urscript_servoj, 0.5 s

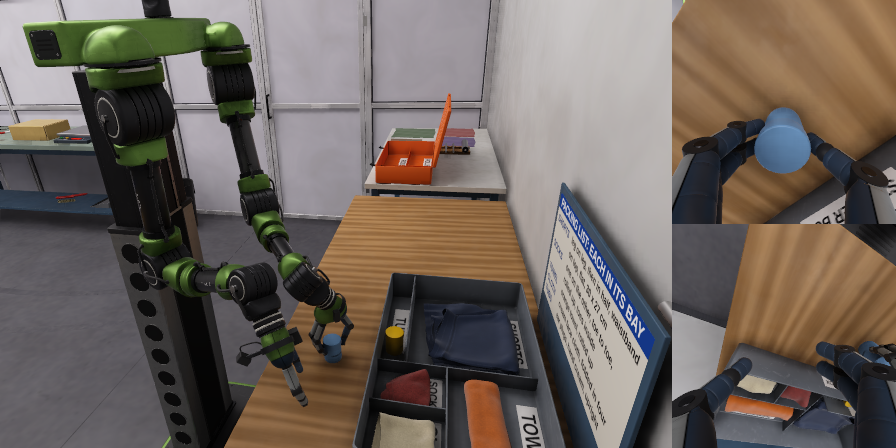R joints 25 -10 118 -12 -68 -140, 446 -386 171, 22 13 -97, -51 86 0, 69, tips 0 -44 145, 12 42 147, -12 43 147. L joints -51 19 64 -40 -85 -84, 446 -116 48, 0 0 -100, 76 65 0, 41, tips 0 30 145, 12 -29 147, -12 -29 147. Torso joints 752. Base. Camera 714 -1016 849, -23 88 -42, 97 24 -5
servoj([0.4436, -0.1749, 2.0608, -0.2149, -1.1794, -2.4418]) # right
rq_move(115) # right
set_thumb([0.000, -0.044, 0.145]) # right
set_index([0.012, 0.042, 0.147]) # right
set_middle([-0.012, 0.043, 0.147]) # right
servoj([-0.8857, 0.3321, 1.1142, -0.6972, -1.4920, -1.4676]) # left
rq_move(172) # left
set_thumb([0.000, 0.030, 0.145]) # left
set_index([0.012, -0.029, 0.147]) # left
set_middle([-0.012, -0.029, 0.147]) # left
set_torso([0.752])
set_base([0.000, 0.000, 0.0000])

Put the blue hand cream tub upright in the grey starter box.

set_thumb([0.000, -0.043, 0.145]) # right
set_index([0.012, 0.043, 0.147]) # right
set_middle([-0.012, 0.043, 0.146]) # right
servoj([-0.8670, 0.3033, 1.2589, -0.6946, -1.5872, -1.5371]) # left
rq_move(202) # left
set_thumb([0.000, 0.024, 0.144]) # left
set_index([0.012, -0.025, 0.146]) # left
set_middle([-0.012, -0.025, 0.146]) # left
set_base([0.000, 0.000, -0.0001])
